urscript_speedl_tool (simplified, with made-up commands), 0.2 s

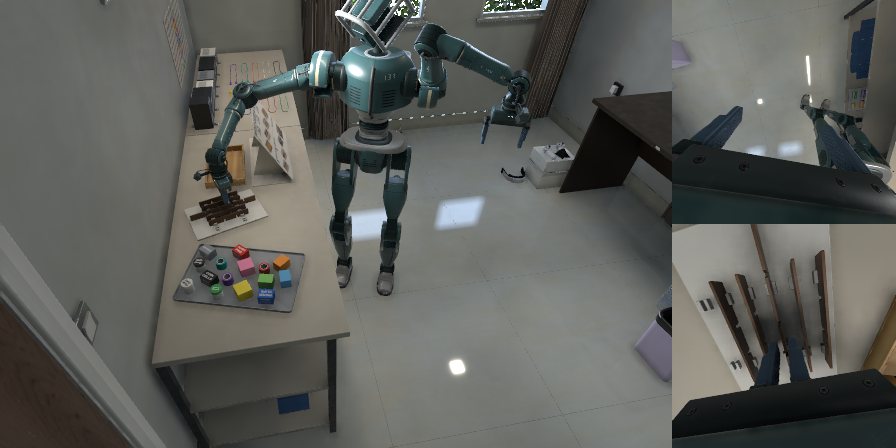R -464 1117 1360, 0 100 0, -49 -1 87, 13. L 562 768 1240, 0 100 0, -98 0 21, 110. Base. Camera 1984, 0 68 73, 100 0 0

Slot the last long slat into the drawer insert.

right: speedl(in_tool([0.000, -0.005, 0.060, 0.04, -0.01, 0.00]), a=5)
right: rq_move(224)
left: speedl(in_tool([0.000, 0.000, 0.000, 0.00, 0.00, 0.00]), a=5)
left: rq_move(0)
set_base([0.000, 0.000, 0.00])
